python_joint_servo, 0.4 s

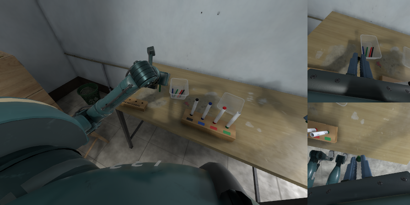R joints 110 52 -103 89 -77 93 -170, 497 -300 222, -1 0 -100, 44 -90 -1, 12. L joints 33 32 -29 129 11 -97 43, 515 211 197, 82 9 -57, 10 -99 -1, 8. Torso joints 287. Base. Camera 101 36 496, 62 31 -72, 45 -89 0
right.servo_j([1.927, 0.907, -1.802, 1.555, -1.348, 1.631, -2.963])
right.gripper.move(0.012)
left.servo_j([0.581, 0.553, -0.500, 2.250, 0.185, -1.692, 0.754])
left.gripper.move(0.008)
torso.move(0.287)
base.move(0.000, 0.000, 0.000)

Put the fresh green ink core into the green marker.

right.servo_j([1.927, 0.908, -1.802, 1.555, -1.348, 1.631, -2.964])
right.gripper.move(0.000)
left.servo_j([0.782, 0.324, -0.667, 2.086, 0.132, -1.742, 0.745])
left.gripper.move(0.000)
